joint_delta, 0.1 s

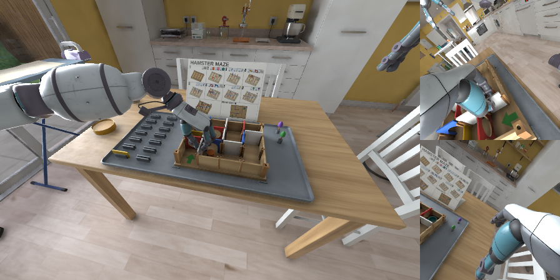R joints 128 67 -56 113 -102 95 -138, 693 -350 367, 0 0 -100, 100 0 0, 119, tips 21 -14 152, 30 130 154, 6 130 155. L joints 123 59 -88 113 116 -57 -46, 642 137 91, 0 -9 -100, 1 100 -9, 5, tips 21 -46 152, 29 -72 154, 6 -72 154. Torso joints 270. Base. Head 12 42. Camera 262 17 475, 73 15 -67, 21 -98 0

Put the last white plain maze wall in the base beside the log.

L500499500500500500500503t500501500i500499500m500498500 B500500500
